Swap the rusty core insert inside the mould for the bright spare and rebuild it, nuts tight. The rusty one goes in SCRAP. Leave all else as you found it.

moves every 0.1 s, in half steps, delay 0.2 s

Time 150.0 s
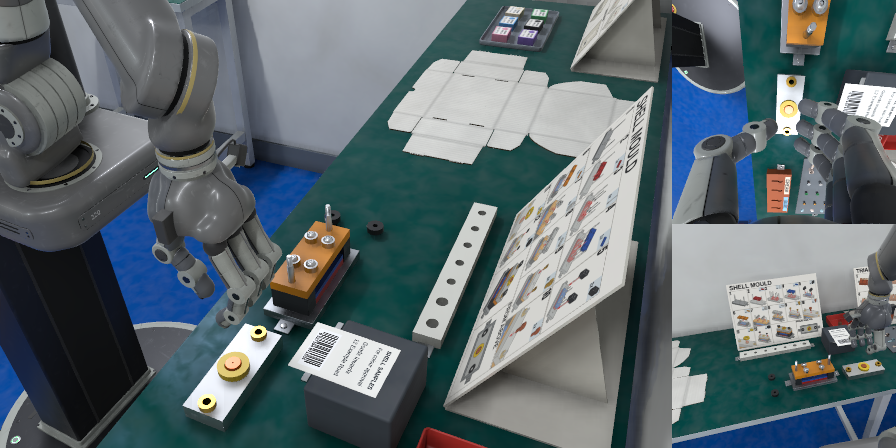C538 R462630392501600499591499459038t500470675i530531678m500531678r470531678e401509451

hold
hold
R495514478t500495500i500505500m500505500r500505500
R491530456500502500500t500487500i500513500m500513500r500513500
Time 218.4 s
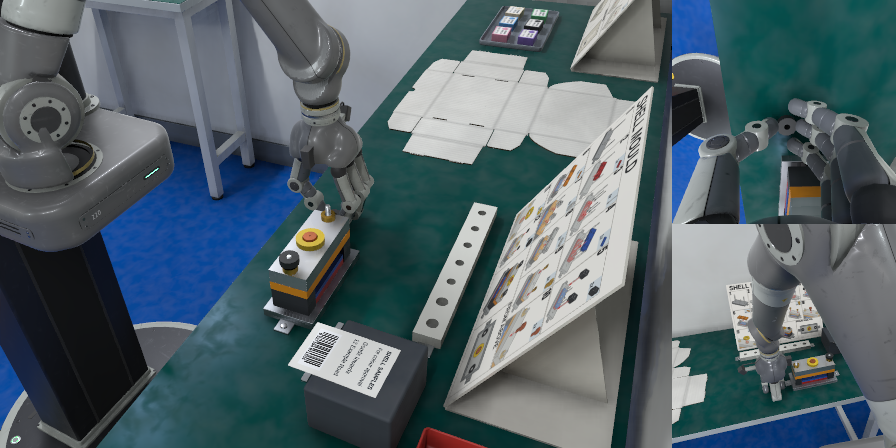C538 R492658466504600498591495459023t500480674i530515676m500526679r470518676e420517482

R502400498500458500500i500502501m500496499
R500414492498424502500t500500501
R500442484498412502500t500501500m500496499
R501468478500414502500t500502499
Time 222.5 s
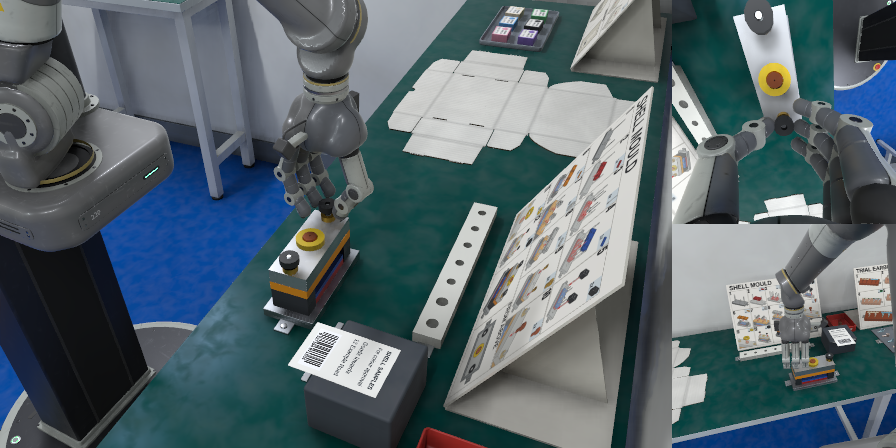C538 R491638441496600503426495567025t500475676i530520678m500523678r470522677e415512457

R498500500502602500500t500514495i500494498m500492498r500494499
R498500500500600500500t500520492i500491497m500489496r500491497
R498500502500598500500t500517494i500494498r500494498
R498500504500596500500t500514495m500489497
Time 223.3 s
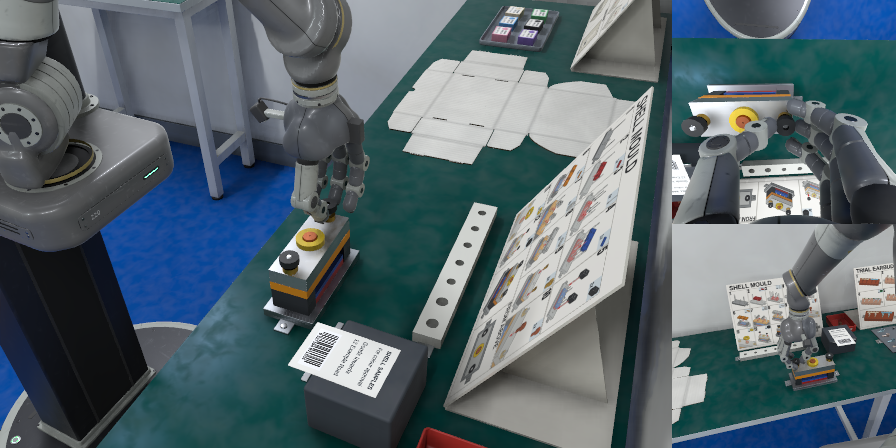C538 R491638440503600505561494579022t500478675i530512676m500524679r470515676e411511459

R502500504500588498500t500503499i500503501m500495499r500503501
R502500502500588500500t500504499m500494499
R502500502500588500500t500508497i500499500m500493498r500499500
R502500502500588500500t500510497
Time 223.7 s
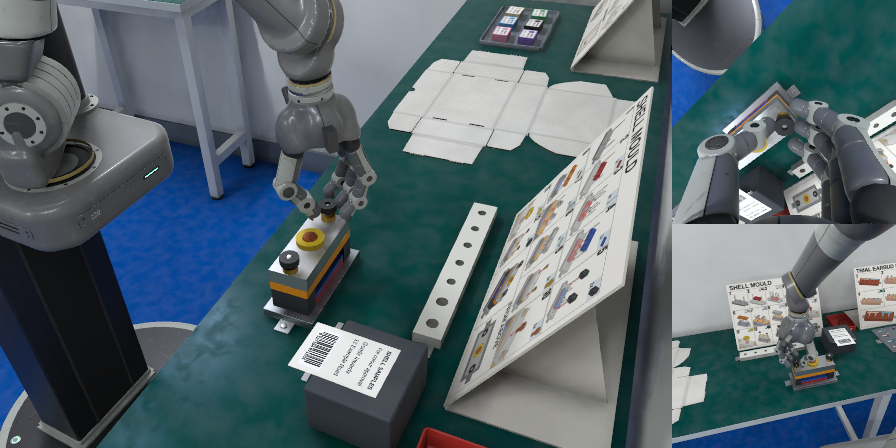C538 R491638441506600501597494522023t500477676i530516677m500523679r470519677e410510460

R502500502500588500500
R502500502500588500500t500508497
R502500502498588498500t500507498e507502520
R504500500498590500500t500506498i500501500m500494498r500501500
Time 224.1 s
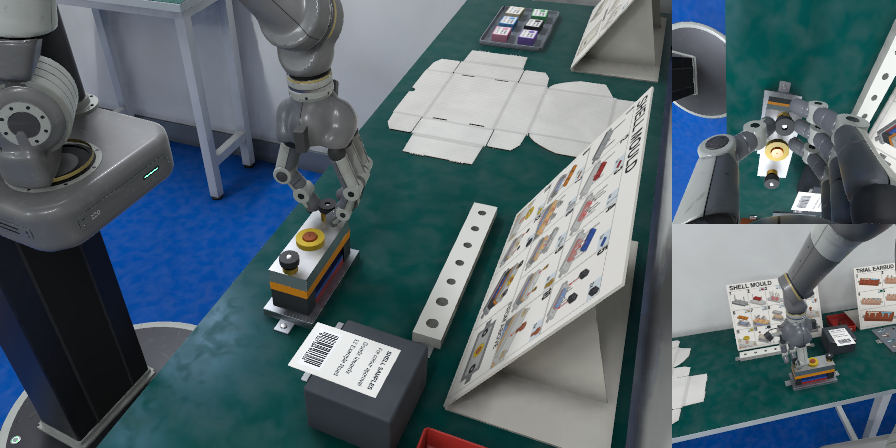C538 R491638441505600498590494456022t500477676i530516677m500523679r470518677e410511462

R504500500500592500500
R502500498500594500500t500505498
R502500498498596500500t500506498
R502500498498600500500t500507498i500499500m500493498r500499500
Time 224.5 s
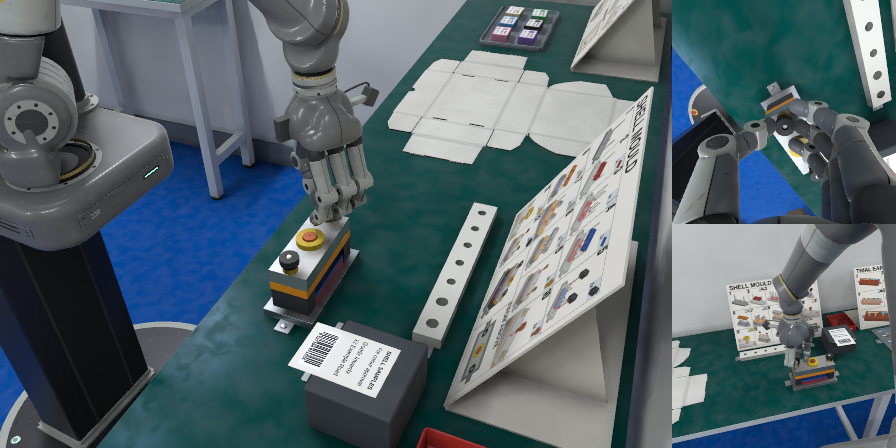C538 R491638441502600495540494408023t500477676i530516677m500523679r470519677e412511466

R502500498498602500500t500510497m500492498
R502500498498606500500i500498500r500498500
R502500498500612500500t500509497i500499500m500493498r500499500
R500500496500616500500t500507498m500494498e521514531
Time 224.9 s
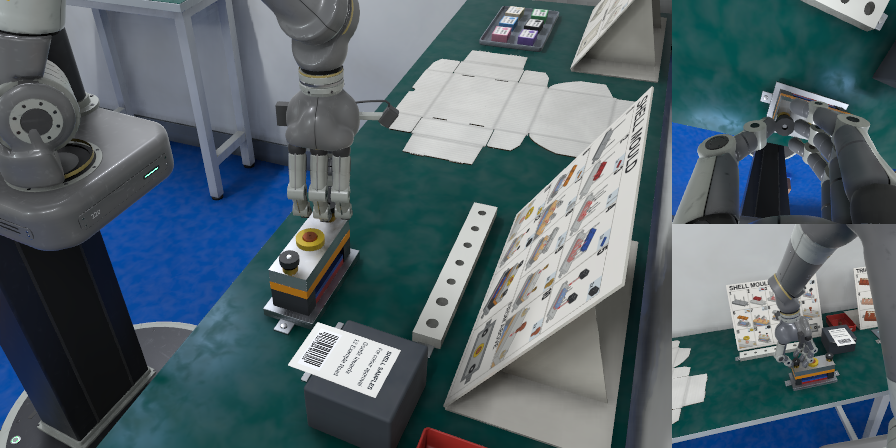C538 R491638441497600494464493407022t500477676i530516677m500523679r470518677e416513471

R498500496500614500500t500505498i500502500r500502500
R498500498498614502500t500504499m500495499
R498500498500616502500t500503499i500503501m500496499r500503501
R498500498500616502500t500505499i500501501m500495499r500501501
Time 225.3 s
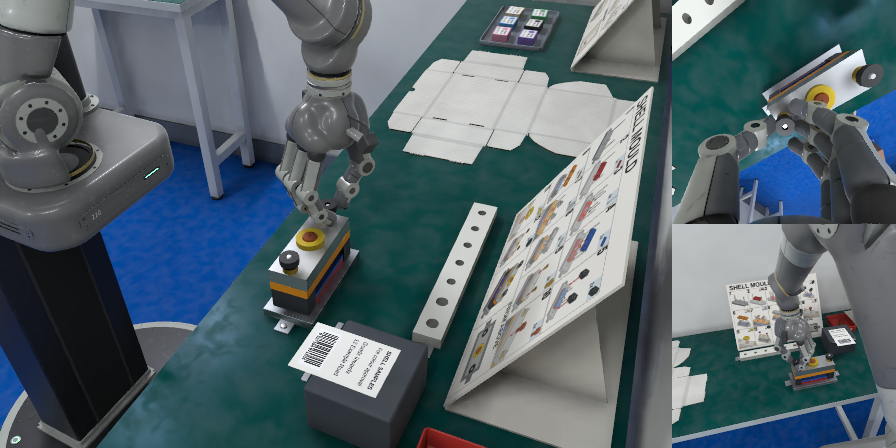C538 R491638441494600497410493458023t500477676i530515677m500524679r470517677e419515475

R496500498500614500500t500507497i500499500m500494498r500499500
R498502500500598500500
R498500500500574502500t500506498i500499500r500499500
R496500500502560502500t500506498
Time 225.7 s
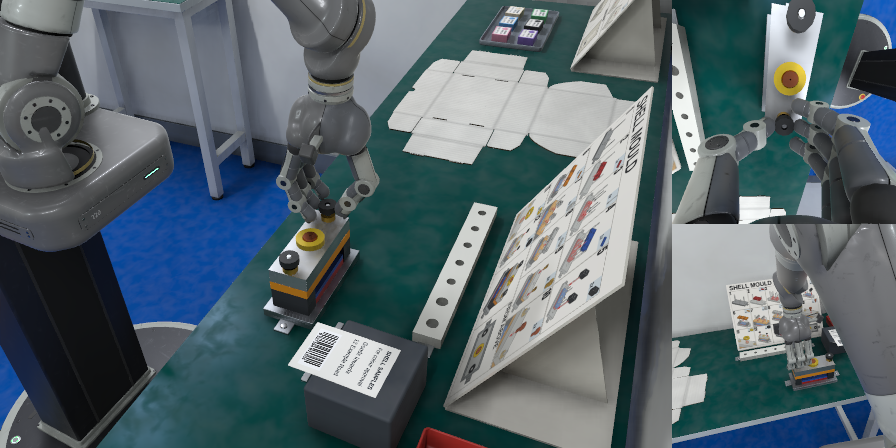C538 R491638441494600504415493552023t500477676i530517677m500523679r470519677e424519484

R496502500502556500500t500507498e522532559
R496502500500554500500t500503499m500498499e535556593
R498500504498548502500t500499500m500501500e541570599
R498500502500544502500t500498500i500502500m500502500r500502500e543580591
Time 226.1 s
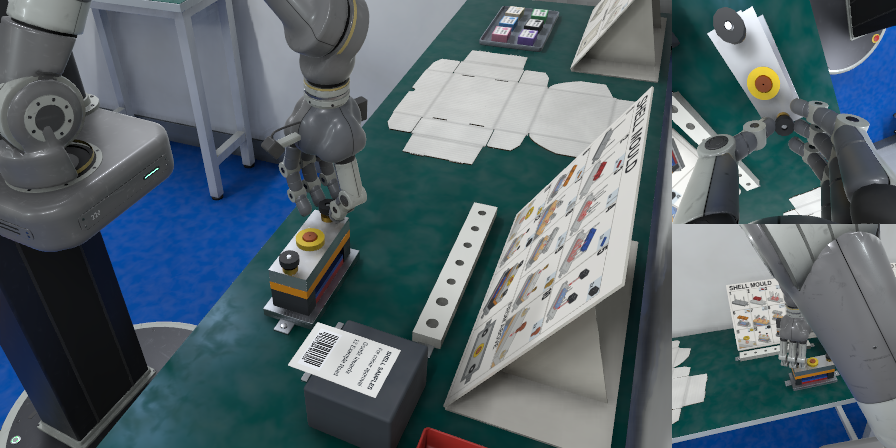C538 R491638440496600507448492585023t500477676i530516678m500523679r470519677e429526496

R498502500502544500500t500498500i500504500m500503500r500504500e545590583
R498502502502544500500t500497500i500505500m500504500r500505500e546600577
R500500500500532500500t500497500i500504500r500504500e536580553
hold
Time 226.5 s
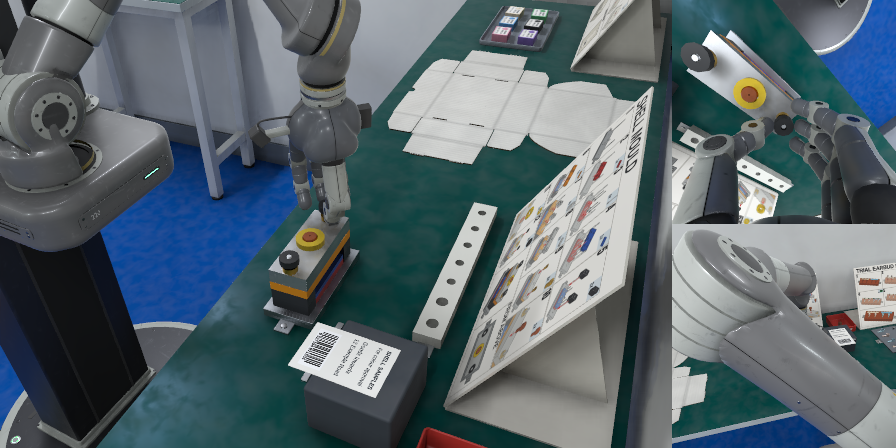C538 R491638441499600508481492598028t500473676i530519678m500525679r470521677e438545515

Ri500505500r500502500
R498500498502500500500i500505500r500502500
Rm500499500
R500500500500470500500r500502501
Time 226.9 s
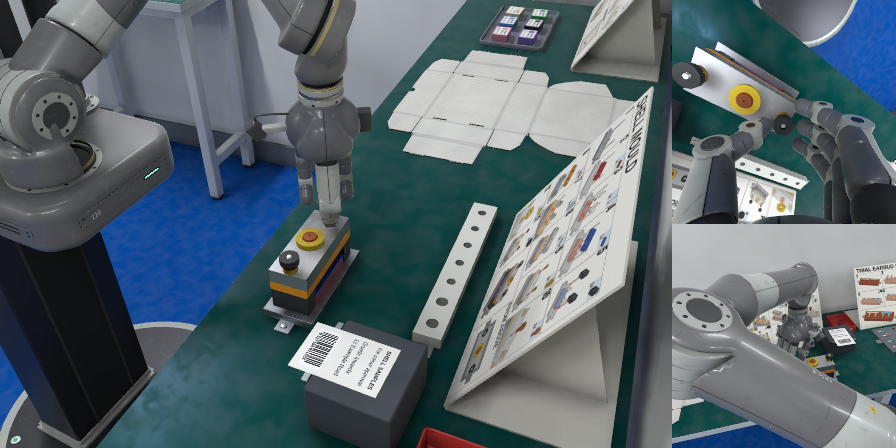C538 R491638441499600508491492599033t500471676i530523678m500528679r470524678e440549517

R500500500500422500500
R500498500500392500500
R500496500500384500500
R500498502500384500500
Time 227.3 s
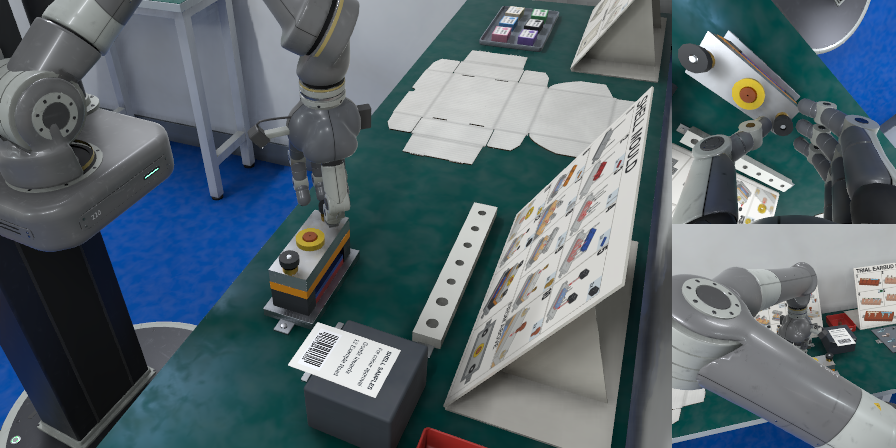C538 R491638441496600508454492589033t500471676i530526678m500527679r470527678e437541511

R502500500498386500500
R502498500498386498500
R500498502500386500500
R498500502500386500500
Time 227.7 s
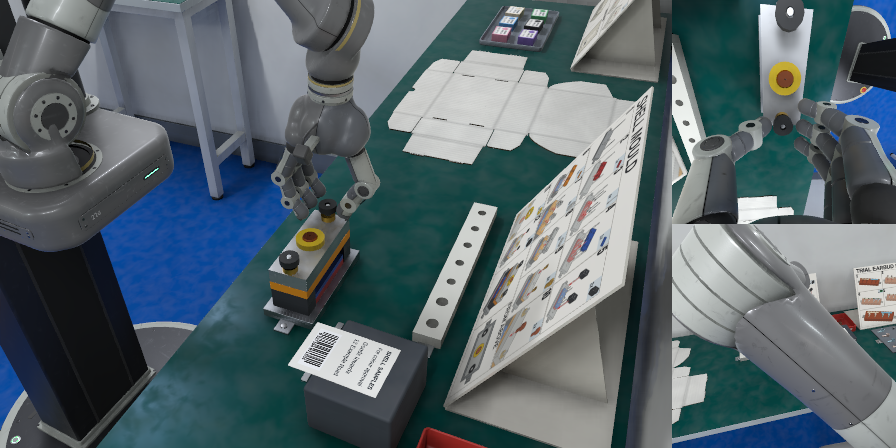C538 R491638441492600501402492520032t500471676i530526678m500527679r470527678e430529501

R500500502500386500500
R498498502500386500500
R498498500500386500500
R498500500500386500500
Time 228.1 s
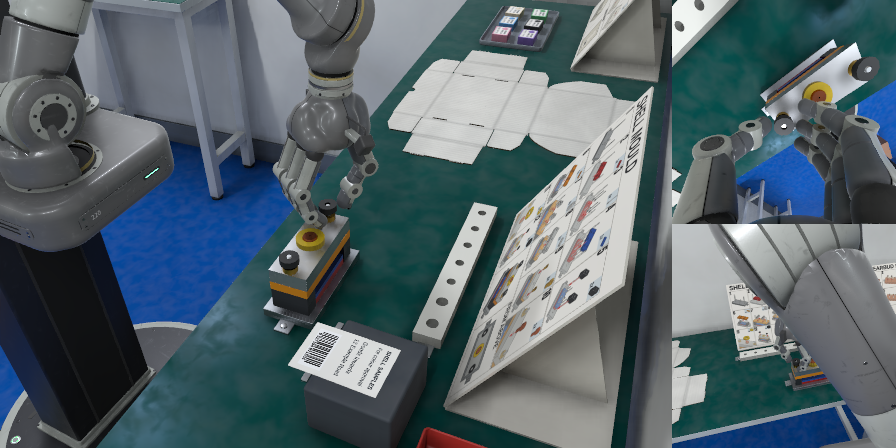C538 R491638441493600495423492436032t500471676i530526678m500527679r470527678e422520489

R500500500500386500500
R498500500500390500500
R498498500502394500500
R498500500502398500500
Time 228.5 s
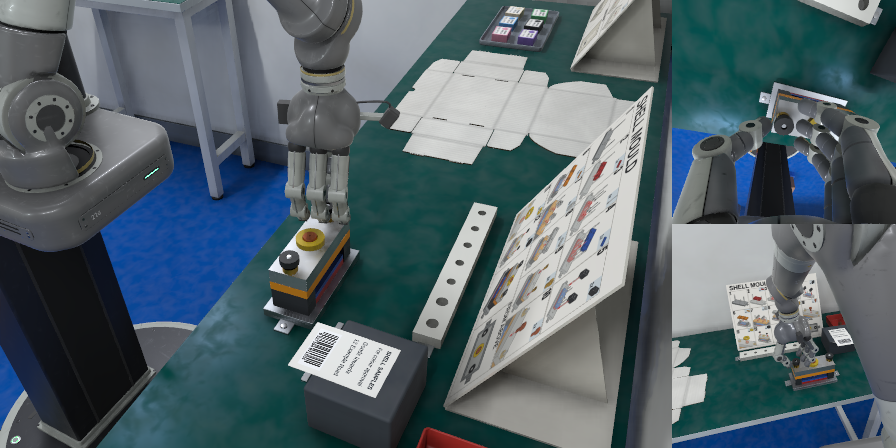C538 R491638441500600492500492400032t500471676i530526678m500527679r470527678e415514477

R500500498500402500500
R498500498500404500500
R498500500500408500500
R500498500502412500500
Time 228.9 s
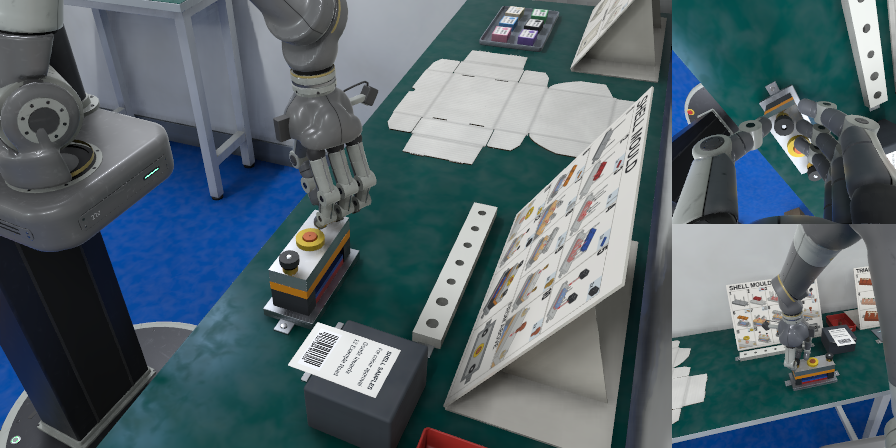C538 R491638441505600494571492430032t500471676i530526678m500527679r470527678e410511469

R500500500502412500500
R500500498500414500500
R500500498500416500500
R500500500500416500500e506500496
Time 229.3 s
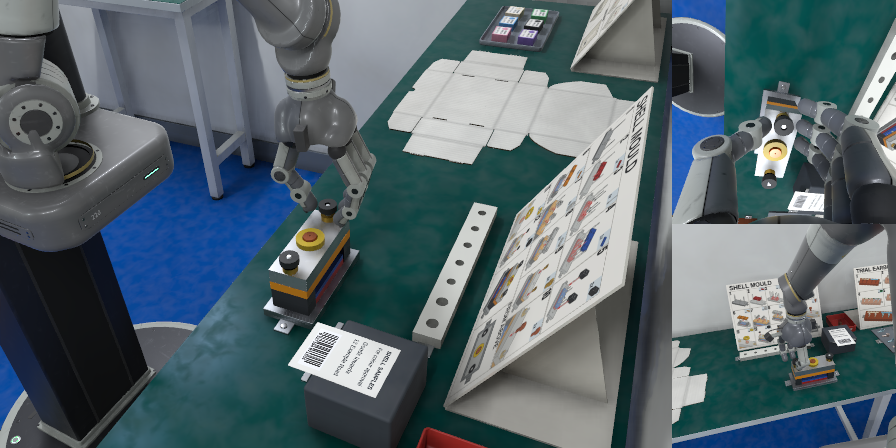C538 R491638441508600499599492491032t500471676i530526678m500527679r470527678e409511464

R500500498500414500500
R500500500500414500500
R500500498500414500500
R502500498500412500500
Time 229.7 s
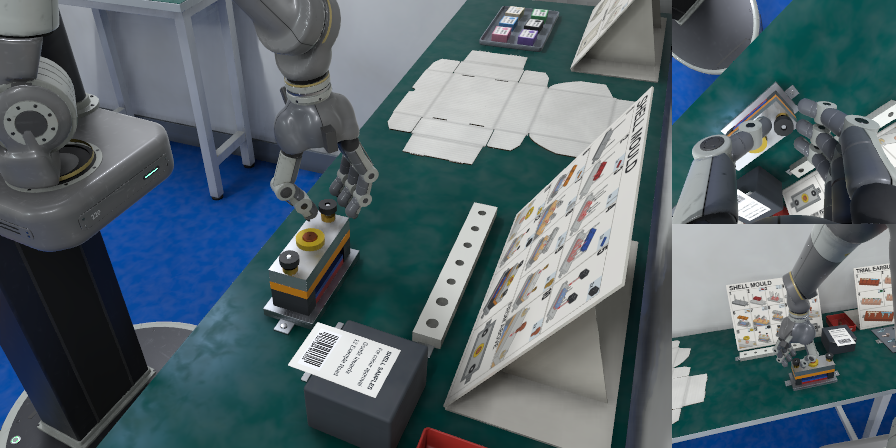C538 R491638441507600504584492554032t500471676i530526678m500527679r470527678e411511463

R502500500502412500500
R500500500500410500500
R500500498500408500500
R500500500500406500500
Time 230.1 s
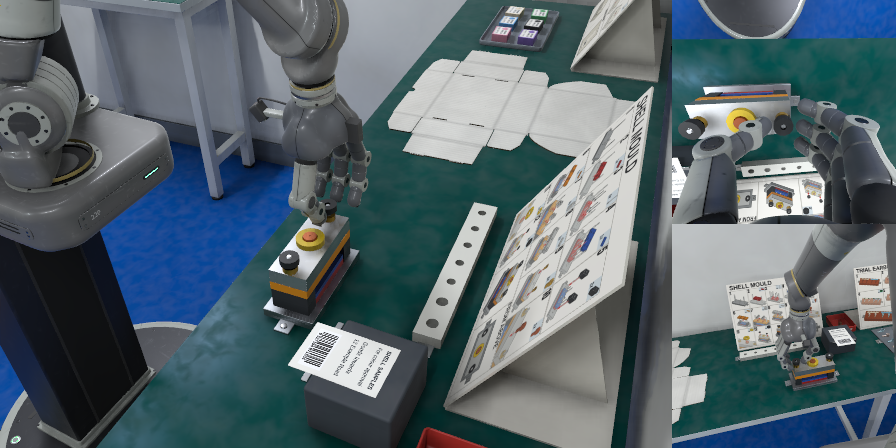C538 R491638441503600508532492594032t500471676i530526678m500527679r470527678e413511461

R502500500500402500500t500501500m500498500r500498500e516506500
R500500500500422500500t500505500i500496501m500494500r500494500
R500502500500456500500
R500500498500478500500t500505500i500495500
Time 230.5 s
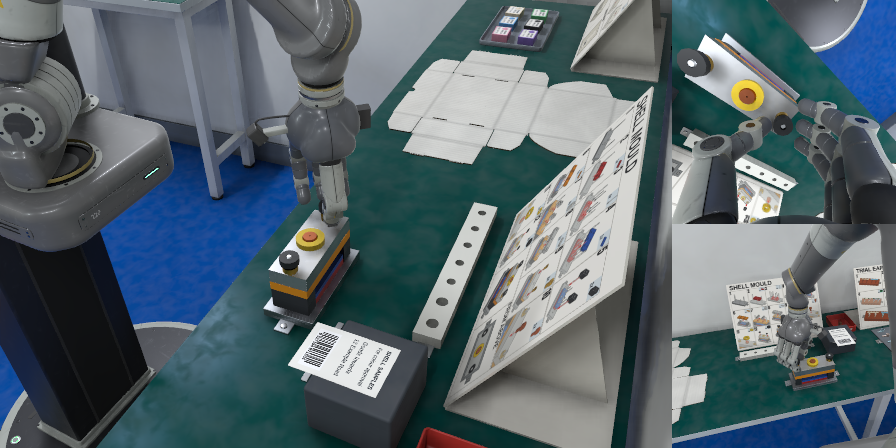C538 R491638441497600508461492592031t500471676i530526678m500526679r470526678e416512460

R500500500500484500500t500503499i500499499m500498499r500498499
R500500502500486500500t500511496i500496498m500493498r500495498
R500500502500486500500t500518492i500493497m500490496r500491496
R500500502500484500500t500517493r500493497
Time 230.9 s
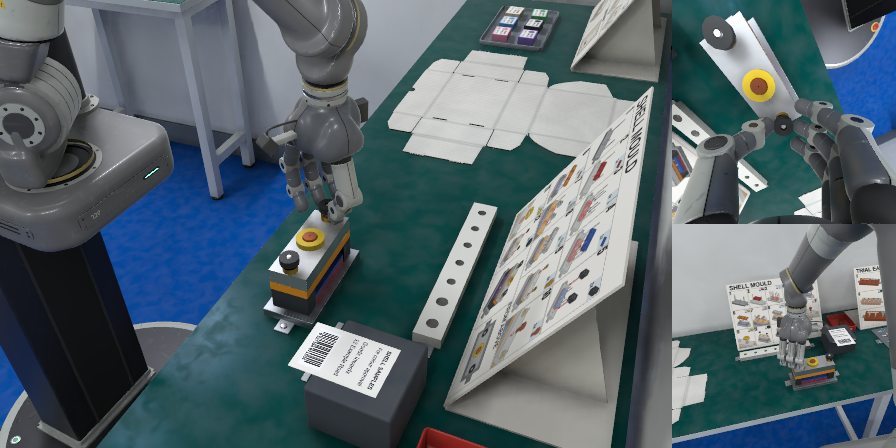C538 R491638441496600507445492583024t500475676i530522678m500522678r470521678e416513460

R500500502500484500500t500517493i500494498m500488496r500494498
R498500504500484500500t500516494m500487496
R498498504500484500500m500486496
R498498504500484500500t500515495
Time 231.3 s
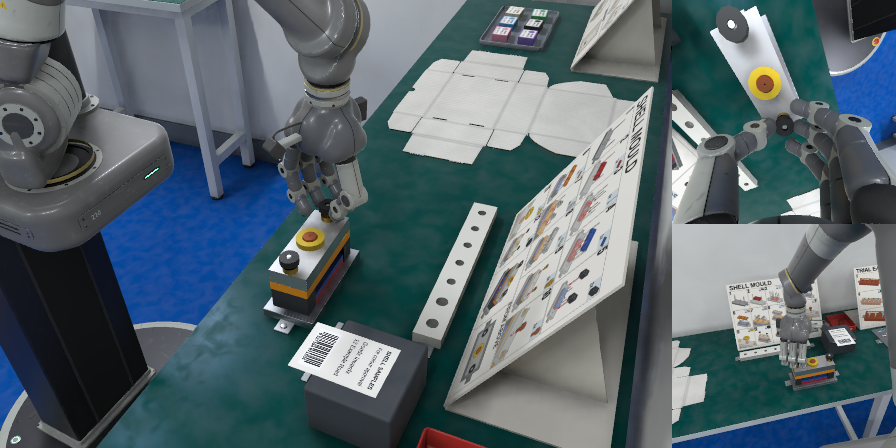C538 R491638440495600506435492576021t500478675i530515675m500523678r470512675e417513459

R498500504500482500500t500514495i500500501m500487496r500500501
R498500504500482500500t500512496i500501501m500488496r500501501e497500482
R498500504500484500500t500510496i500502501r500502501e493498468
R496500502500490500500t500509497i500502501m500491498r500503501
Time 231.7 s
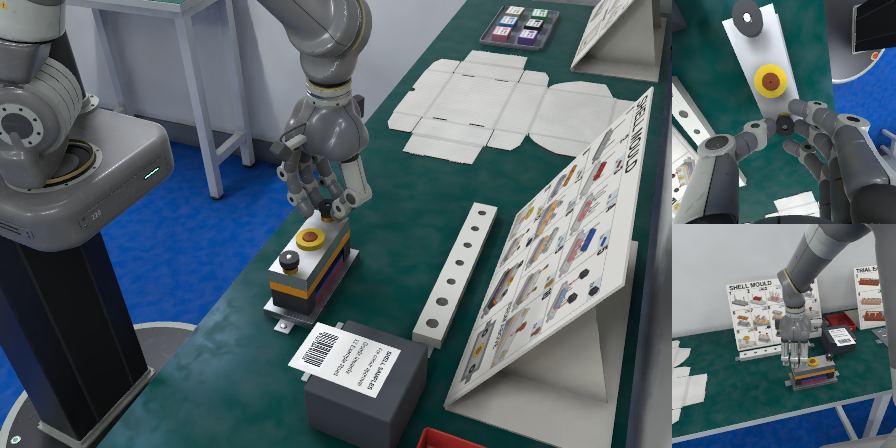C538 R491638440494600505426492566021t500478675i530514675m500523678r470511675e417513457

Rt500507498i500503501m500492498r500503501
R498500504m500491498
Rt500507498r500502501
Rt500506498i500502501
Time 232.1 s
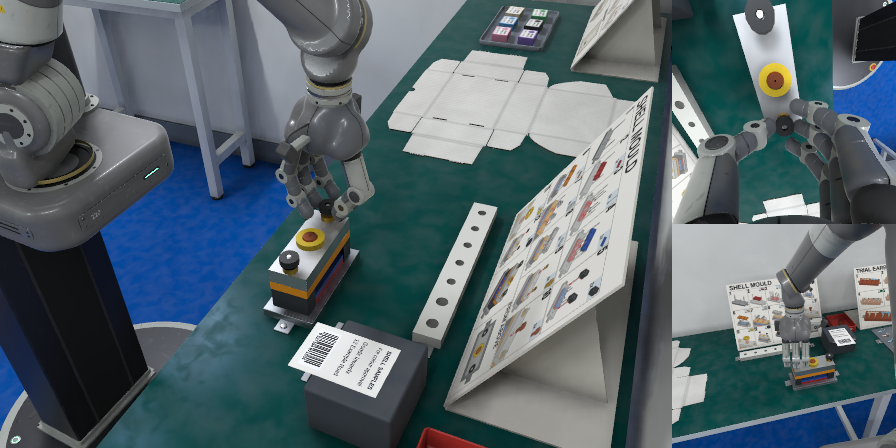C538 R491638441494600505422492562022t500477675i530516676m500523678r470514676e416513455

R498500502500532500500m500492497
R498500502500576500500t500506498r500501500
R498500502500598500500t500505498i500501500m500493498
R498500502500602500500t500506498r500501500
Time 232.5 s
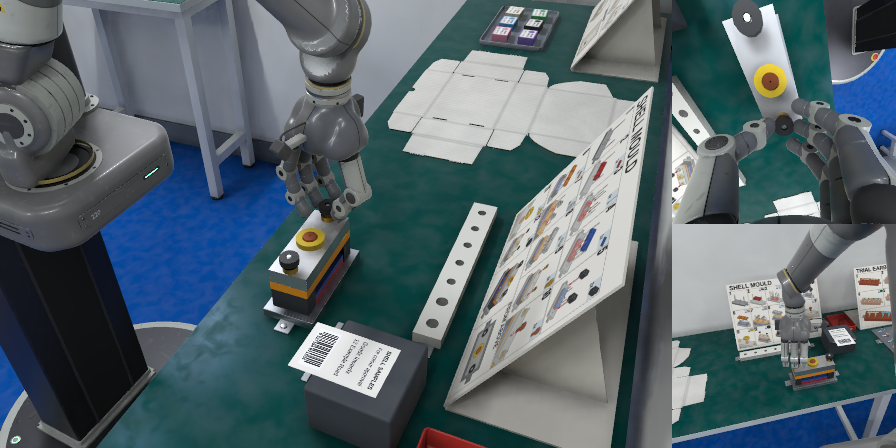C538 R491638441495600506441492581022t500476676i530518677m500522678r470516677e416512455

R498500502502602500500t500507498
R498500502502596500500t500509497i500499499m500492497r500499499
R498500502500592500500t500510496i500498499
R500500502500592500500t500511496m500491497
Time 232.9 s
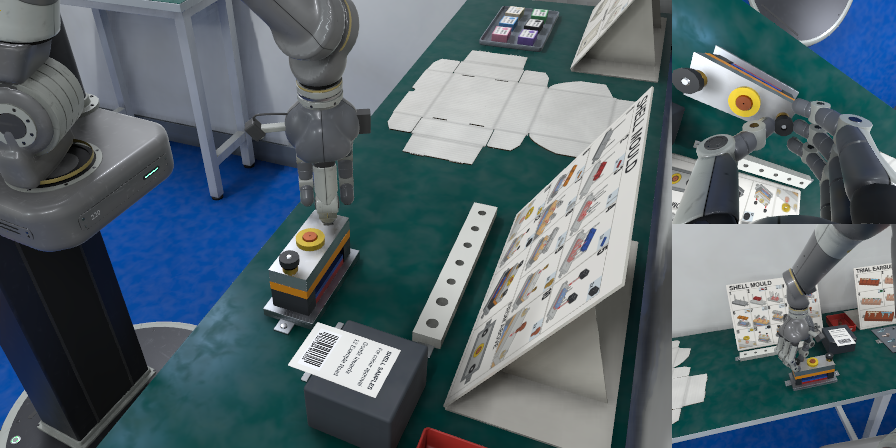C538 R491638441501600508514492599022t500476676i530518677m500522678r470516677e413511456

R500500502500590500500t500512496i500498500m500490497r500498500
R500500502500588500500t500513496i500497500m500489497r500498500
R500500502500586500500r500498500
R500500502500586500500
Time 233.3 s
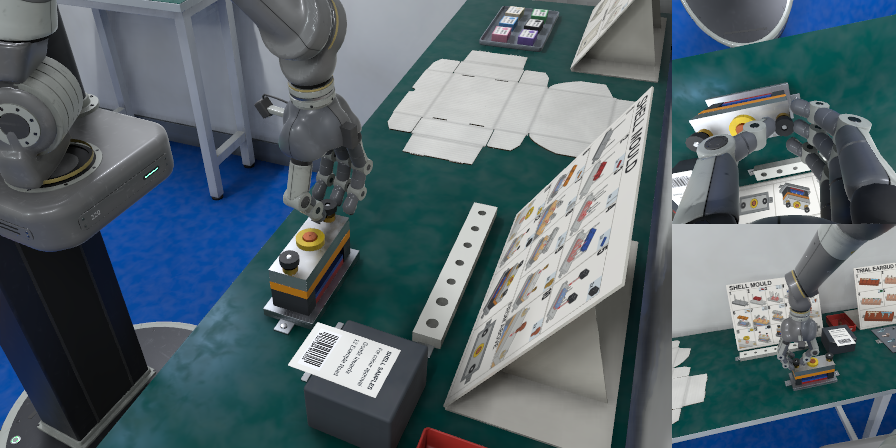C538 R491638441506600506573492567022t500477675i530516676m500522678r470514676e410511458

R502500502500586500500t500509497i500501500m500491497r500501500
R502500502500586500500t500506498i500503500m500492498r500502501
R502500502498586500500t500503499i500504501m500493498r500504501
R502500502498584500500i500504501
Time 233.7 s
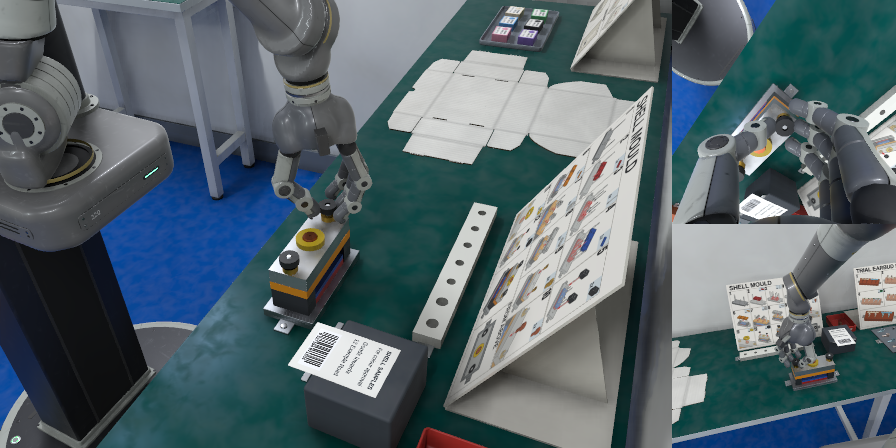C538 R491638441508600501599492508022t500478675i530516676m500523679r470514676e409510460

R502500500500584500500i500502501m500492498
R502500500500586500500t500506498i500500499m500491497r500499500
R502500500500586500500t500508497i500498499
R500500500498588500500t500509497m500491497
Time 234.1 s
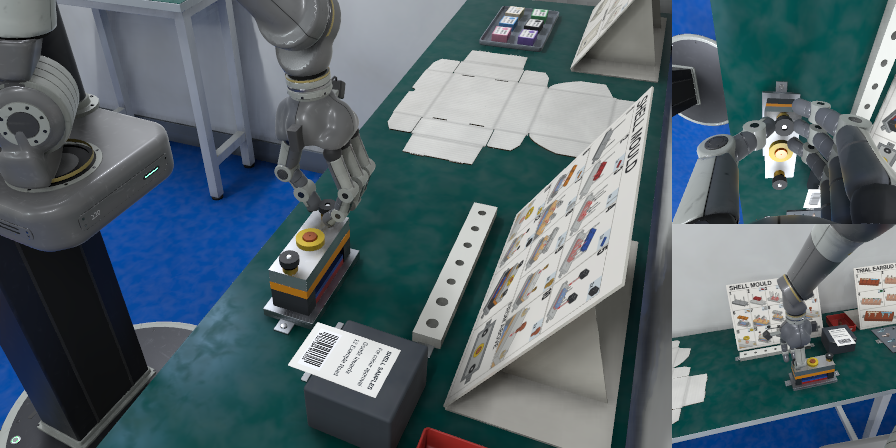C538 R491638441506600496584492446022t500476676i530519677m500522678r470517677e409510462

R500500500498590500500t500510497m500490497r500498499
R500500500500592500500
R500500500500596500500t500509497r500499500e517506522
R500500498500600500500t500508497
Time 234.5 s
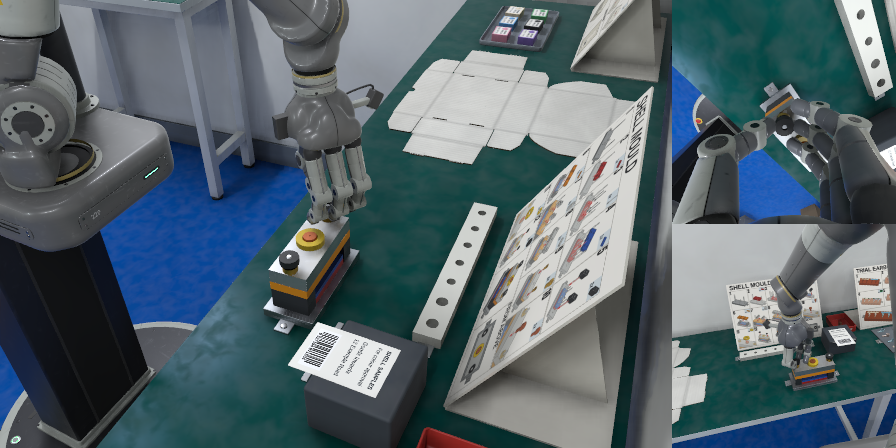C538 R491638441502600492530492405022t500477675i530517676m500523679r470515676e412511464

R500502498500604500500t500507498r500501501
R500500498500608500500t500506498i500501500m500492497
R500500498498612500500m500491497
R498502498498614500500t500506498i500501501m500492498r500501500
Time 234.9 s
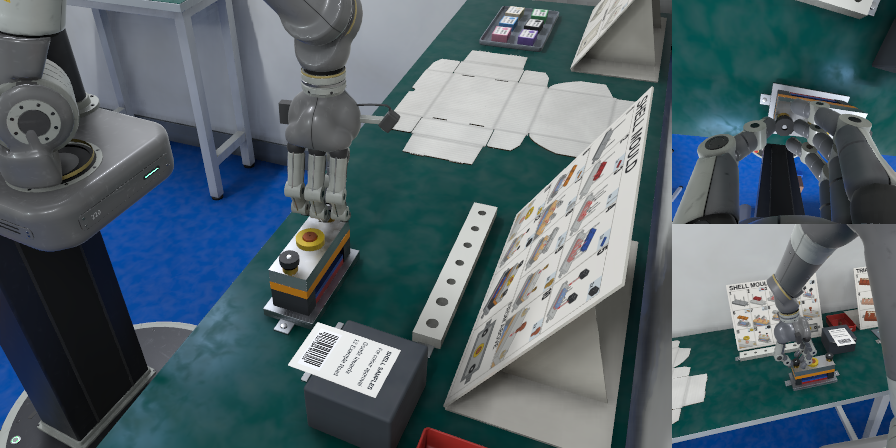C538 R491638441496600493452492412022t500477676i530517676m500522678r470515677e416513469

R498500498500616500500
R498500498500616500500t500507498
R498502500500614500500e517512526
R498502500500614500500
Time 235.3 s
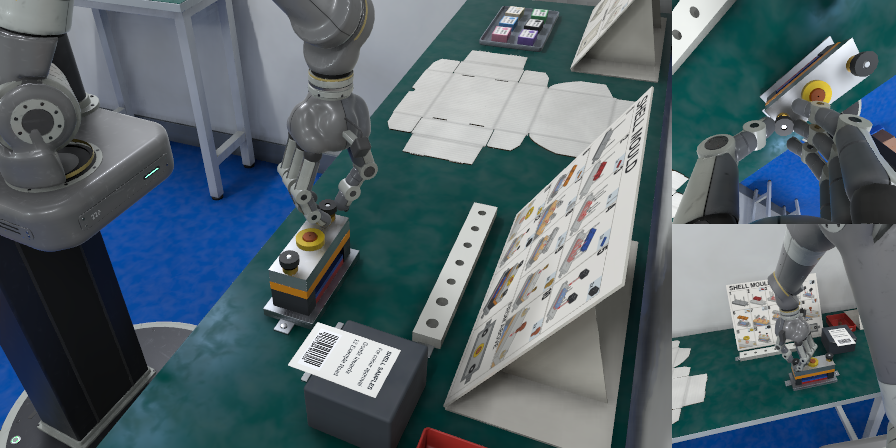C538 R491638441492600498402492482022t500476676i530518677m500522679r470516677e420515473

R498500500502614500500
R498500500502592500500
R498502500500564500500t500506498
R498502502500550502500e515518546
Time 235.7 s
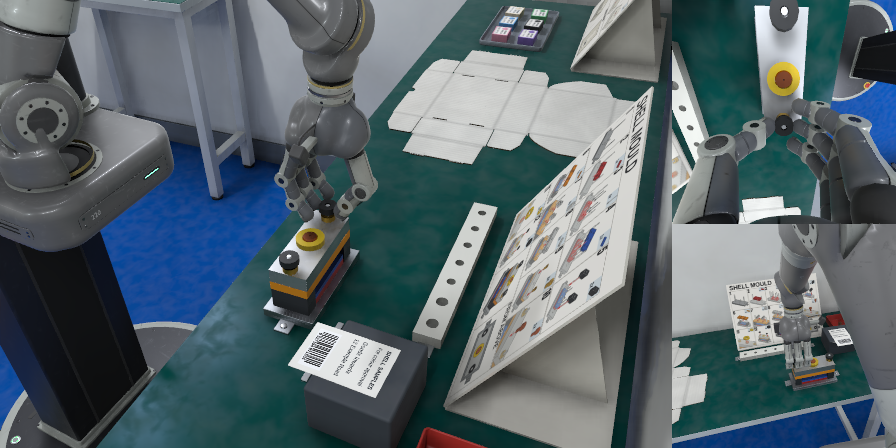C538 R491638441494600505419492559022t500476676i530518677m500522679r470516677e422517478

R498502502500548502500r500501500e528536581
R498502502500546500500t500504499m500495498e535550597
R498502500500544500500t500501500m500498500r500500501e537560597
R498502500500544500500t500499500i500501500m500501500r500501500e541572593
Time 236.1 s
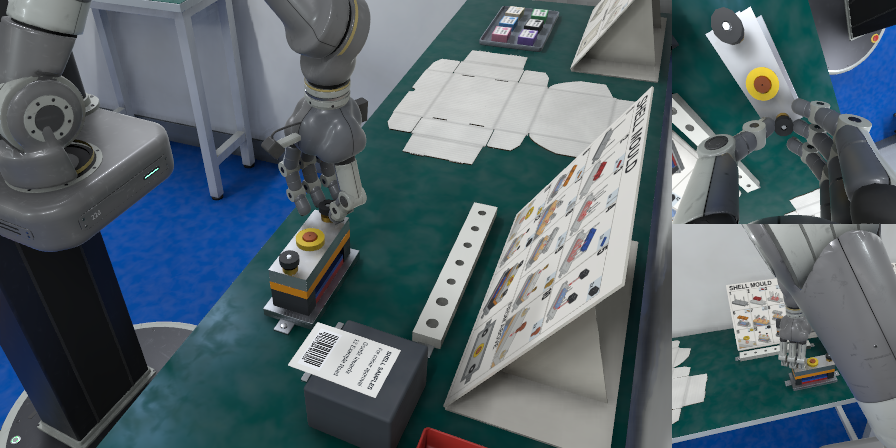C538 R491638441496600507447492585022t500476676i530518677m500522679r470516677e427524492

R498502502500544500500t500498500i500503500m500502500r500502500e543582589
R500502502500544500500t500497500i500504500m500504500r500503500e547594583
R500500500500542500500t500496500i500505500m500505500r500505500e546600571
R500500500500526500500e531568541
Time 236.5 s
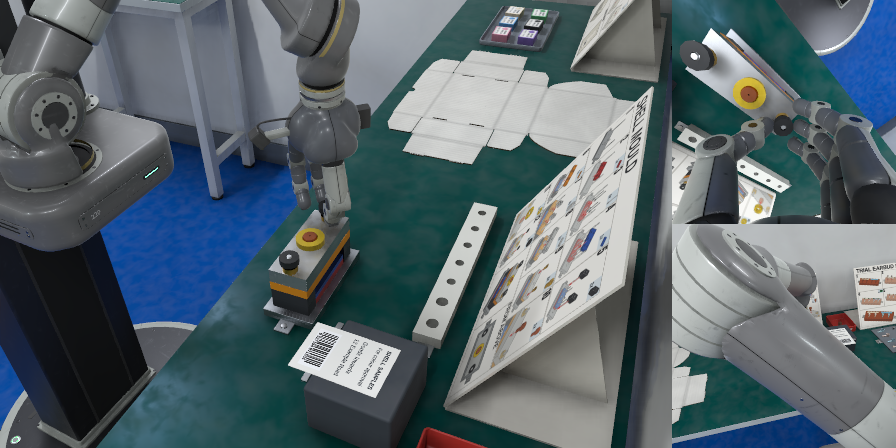C538 R491638441499600508479492598028t500473676i530520677m500524679r470518677e436541512

R500502500502510500500i500503500r500505500
Rt500500499i500503501r500505501
Rt500501500m500500499
R500500500500494500500
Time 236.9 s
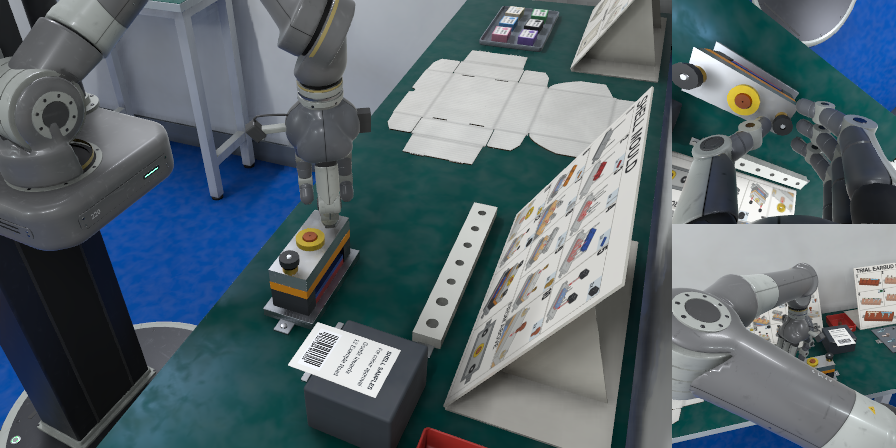C538 R491639441500600508492492599034t500470676i530525677m500528679r470524677e440550517

R500498500500454500500i500501500r500502500
R500498500500410500500i500501500
R500498498500390500500
R500498500498384500500m500499500
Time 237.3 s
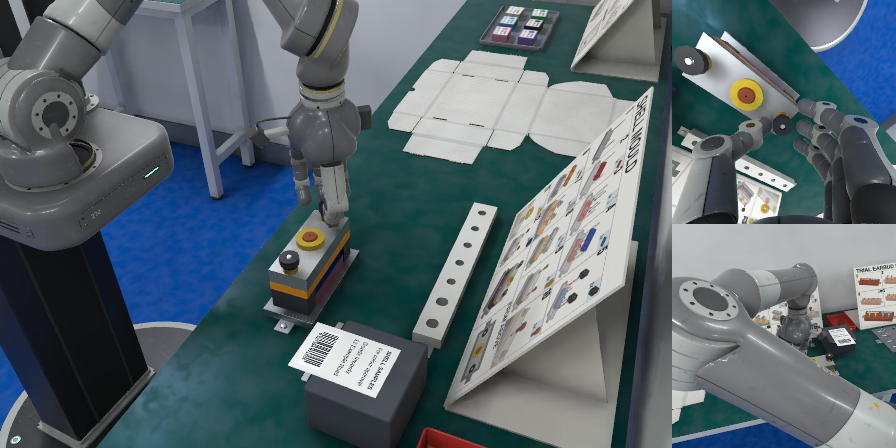C538 R491639441497600508458491590033t500471676i530526678m500527678r470526678e438543513

R500498500498384500500e465440451
R500498502500386500500
R500498500500386500500
R500500502500386500500
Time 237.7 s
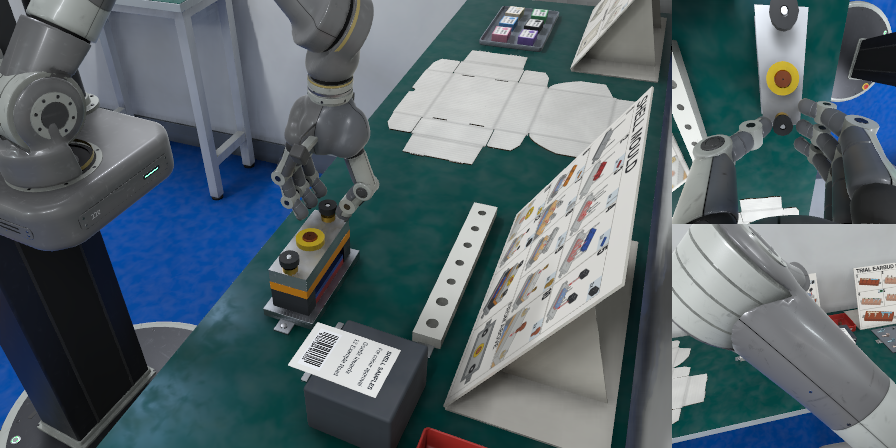C538 R491638441492600502403492524032t500471676i530527678m500527678r470527678e431530502

R500500502500386500500
R500498500500386498500
R498498500500386498500
R498500502500386500500
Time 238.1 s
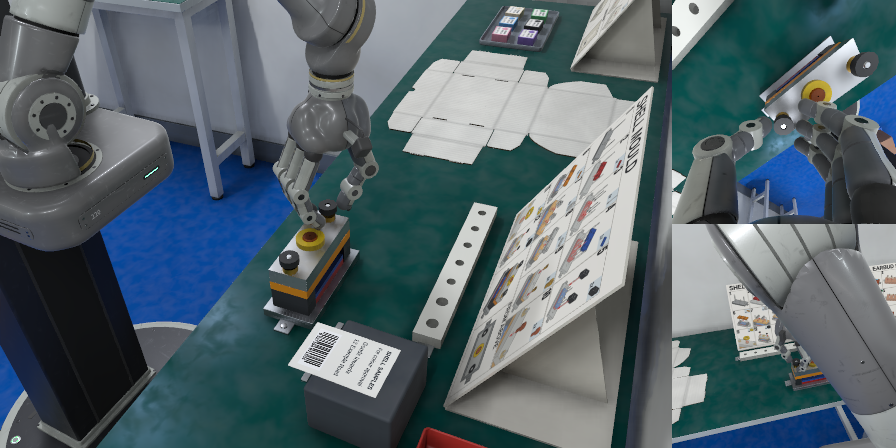C538 R491638441493600495421492440032t500471676i530527678m500527678r470527678e423521491

R500500500500386500500
R498500500500388500500
R498500500500390500500
R498500500500394500500
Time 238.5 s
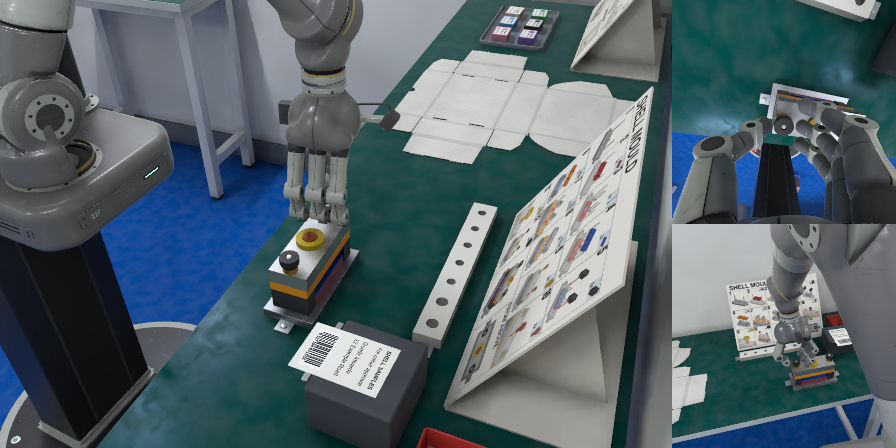C538 R491638441499600492496492400032t500471676i530527678m500527678r470527678e416514478

R498500500500398500500
R500498500502402500500
R500498498502406500500
R500500498500410500500
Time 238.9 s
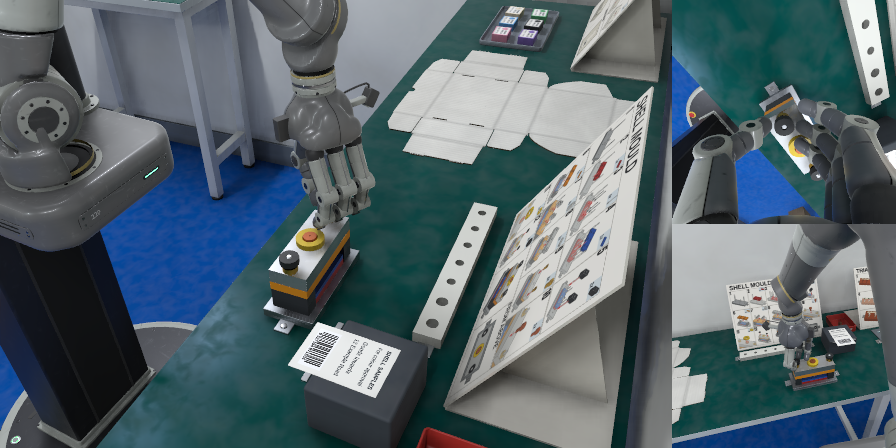C538 R491638441505600494569492428032t500471676i530527678m500527678r470527678e411511470

R498500498500412500500
R498500500500414500500
R500500500500414500500e500500492
R500500498500416500500
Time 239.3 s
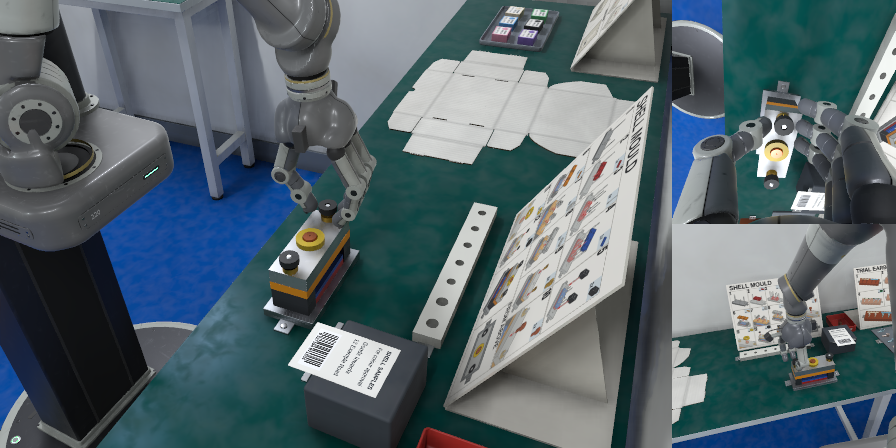C538 R491638441508600499599492488032t500471676i530527678m500527678r470527678e409510465

R500500498500416500500
R500498498502416500500
R502498500502414500500
R502500500500412500500
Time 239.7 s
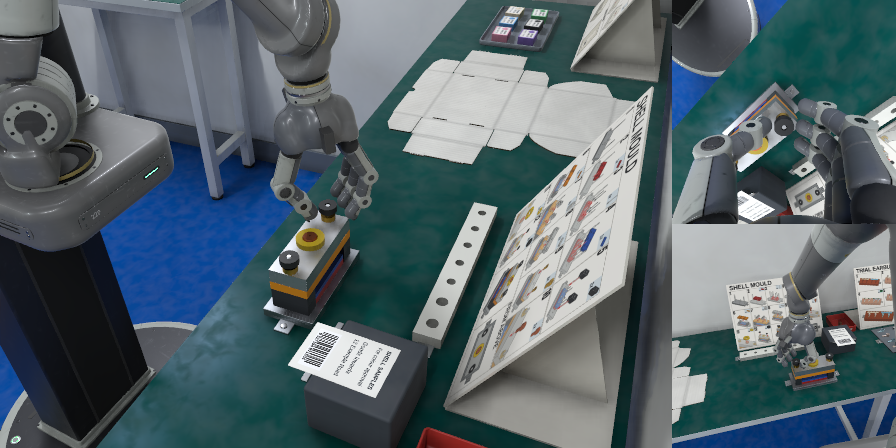C538 R491638441507600504586492550032t500471676i530527678m500527678r470527678e410511463

R500502498500412500500
R500500498500410500500
R500500498500410500500
R500500500500408500500e516506500
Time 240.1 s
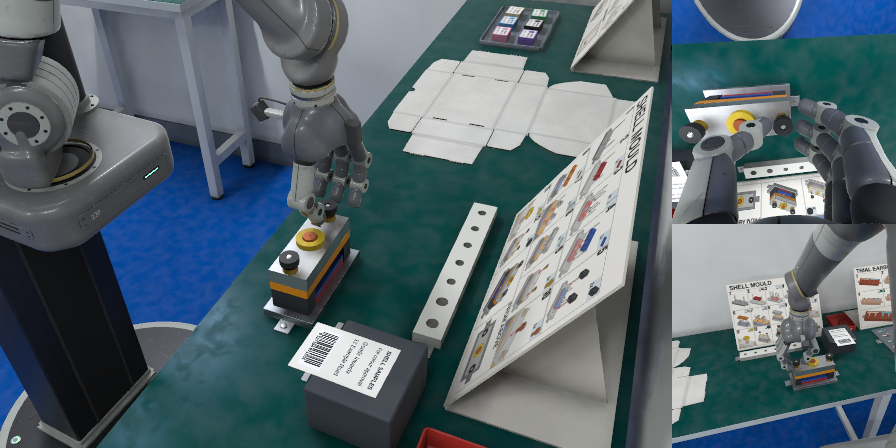C538 R491638441503600508535492593032t500471676i530527678m500527678r470527678e413511461

R502500500500404500500
R502502502500406500500t500504500i500497500m500497500r500497500
R500502500500434500500t500506500i500495500m500496500r500495500
R500500500500464500500i500495500m500496500
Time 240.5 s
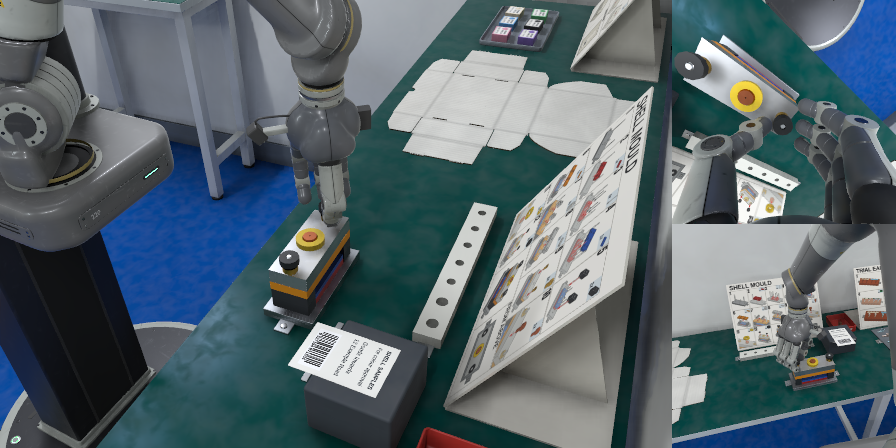C538 R491638441497600508464492593031t500472676i530526678m500526678r470526678e416512460

R500500500500480500500t500501499i500499500m500499500r500499500
R500500500500484500500t500507497i500498499m500498499r500498499
R500500502500484500500t500516494i500494498m500494498r500494498
R500500502500484500500t500524490i500489496m500489496r500490496
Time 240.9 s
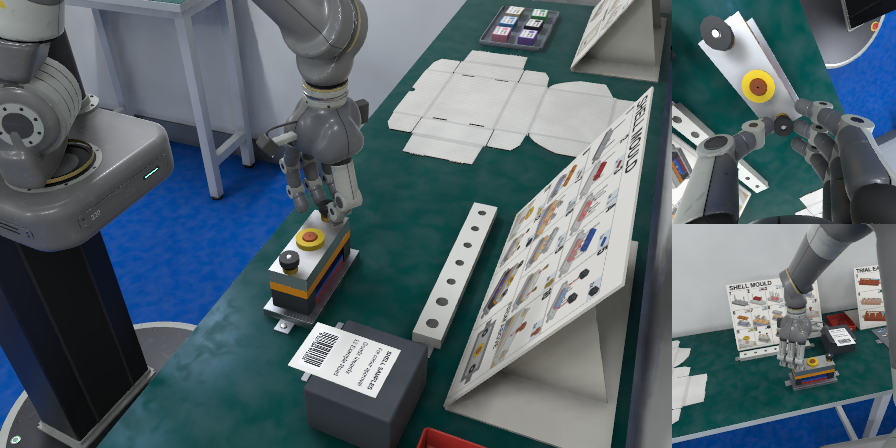C538 R491638441495600507445492583025t500475676i530522678m500523678r470523678e417513459

R500500502500484500500t500526488i500489496m500487495r500489496
R498498504500484500500t500524489i500492497m500485495
R496498506500484500500t500520492i500497500r500497500
R496498506500484500500t500517493i500500501m500485496r500500501
